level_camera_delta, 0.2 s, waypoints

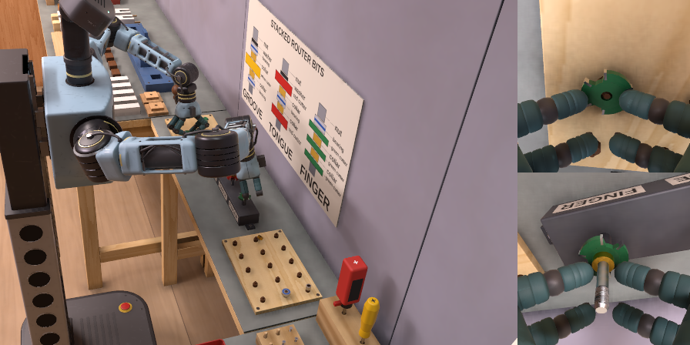R 67 976 1306, 23 97 0, -14 3 99, 14, tips 19 -15 109, 19 15 109, -19 14 108, -19 -14 108. L -147 1027 1673, 9 98 -15, 86 0 51, 21, tips 19 18 109, 19 -19 108, -19 -12 106, -19 12 106. Base. Camera 1044, 5 57 82, 100 -9 0

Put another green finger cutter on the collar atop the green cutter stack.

R500497500t500500500i500501500m500500500r500500500 L500500500500500500485t500493497i500509496m500503499r500497499
